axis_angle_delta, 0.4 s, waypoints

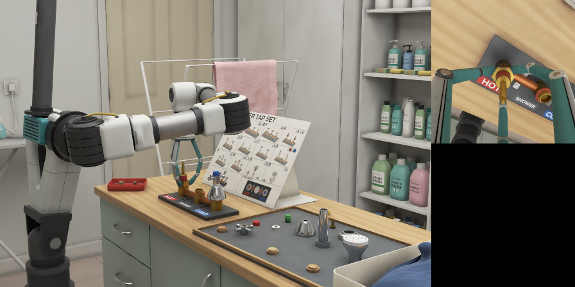R 491 34 940, 0 0 -100, -3 -100 0, 29, tips 0 -21 198, 18 11 199, -18 10 199. Base. Camera -575 -1607 1430, 58 79 -18, 81 -59 -1

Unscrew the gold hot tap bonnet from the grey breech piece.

position: 0.1 0.0 0.0; rotation: 0.01 0.00 1.00 63.4; gripper: 1.4; thumb: 0.0 1.6 -0.4; index: -1.9 -1.3 -0.7; middle: 2.2 -1.2 -0.8
base: 0.0 0.0 0.0
